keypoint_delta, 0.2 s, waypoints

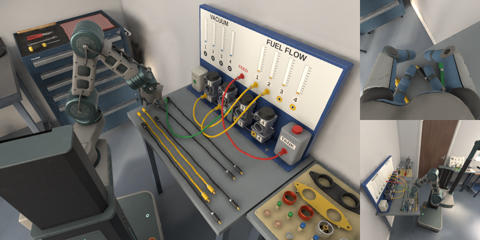R -185 758 960, -5 81 59, 76 41 -51, 32, tips 0 -26 158, 26 0 157, 0 26 158, -26 0 158. Base. Camera 800, -5 70 72, 100 7 0

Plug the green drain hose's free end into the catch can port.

R520490498504504496493499503t500501500i499500500m500498500r500500500 B500500500
